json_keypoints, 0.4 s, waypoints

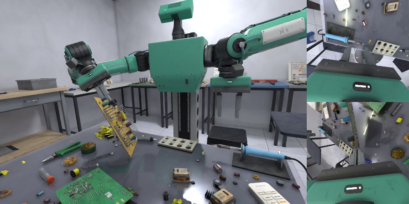R 593 -109 228, -3 53 -85, 52 -72 -46, 2. L 472 291 177, -1 1 -100, 0 -100 -1, 40. Base. Camera 1018 289 333, -88 -43 -21, -43 90 -5
{"right": {"points": [595.9, -172.7, 329.7, 586.7, -101.2, 233.1, 598.3, -117.3, 222.7]}, "left": {"points": [473.3, 290.2, 296.5, 472.4, 260.8, 176.4, 472.3, 320.8, 176.7]}, "base": [0.0, 0.0, 0.000]}

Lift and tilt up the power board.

{"right": {"points": [606.1, -214.7, 287.1, 590.5, -124.0, 209.4, 595.8, -137.3, 195.4]}, "left": {"points": [473.3, 290.0, 296.6, 472.4, 260.6, 176.5, 472.3, 320.6, 176.8]}}
